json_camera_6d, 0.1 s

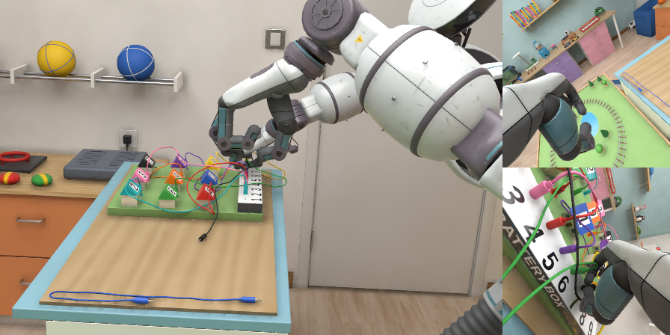R -16 -3 2153, -12 61 79, -99 0 -15, 0, tips 23 46 133, 28 72 137, 9 56 79. L -1 -9 1026, -5 96 29, 99 7 -7, 7, tips 24 -38 133, 26 -78 135, 8 -54 93. Base. Camera 688, 5 -96 -28
{"right": {"position": [-0.016, -0.003, 2.153], "rotation": [0.087, 0.794, -0.601, -0.989, -0.004, -0.149], "gripper": 0.000, "thumb": [0.023, 0.046, 0.133], "index": [0.028, 0.072, 0.137], "middle": [0.009, 0.056, 0.079]}, "left": {"position": [-0.001, -0.009, 1.026], "rotation": [0.092, -0.282, 0.955, 0.995, 0.073, -0.074], "gripper": 0.007, "thumb": [0.024, -0.038, 0.133], "index": [0.026, -0.078, 0.135], "middle": [0.008, -0.054, 0.093]}, "base": [0.000, 0.000, 0.000]}

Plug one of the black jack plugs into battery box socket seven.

{"right": {"position": [-0.014, 0.000, 2.155], "rotation": [0.091, 0.793, -0.602, -0.989, 0.002, -0.147], "gripper": 0.000, "thumb": [0.027, 0.065, 0.122], "index": [0.031, 0.051, 0.123], "middle": [0.009, 0.056, 0.079]}, "left": {"position": [-0.002, -0.009, 1.027], "rotation": [0.092, -0.282, 0.955, 0.995, 0.073, -0.074], "gripper": 0.008, "thumb": [0.024, -0.039, 0.133], "index": [0.026, -0.078, 0.135], "middle": [0.009, -0.054, 0.092]}, "base": [0.000, 0.000, 0.000]}
